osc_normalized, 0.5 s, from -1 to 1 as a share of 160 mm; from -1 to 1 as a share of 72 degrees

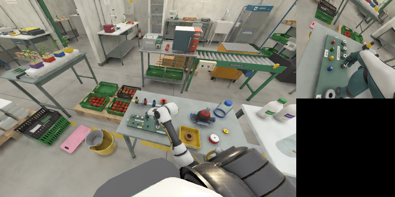R 417 -207 44, 0 0 -100, 85 52 0, 65, tips 15 7 125, 24 87 125, 6 87 125, -10 40 66, -21 39 60. Base. Head -22 46. Camera 66 -33 685, 64 -26 -72, -38 -93 0

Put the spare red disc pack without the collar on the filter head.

[0.097, -0.110, 0.125, 0.001, 0.000, -0.007, -0.37, 0.000, 0.000, 0.000, 0.000, 0.000, 0.000, 0.000, 0.000, 0.000, 0.000, 0.000, 0.000, 0.000, 0.000, 0.000, 0.000, 0.000, 0.000, 0.000, 0.000]
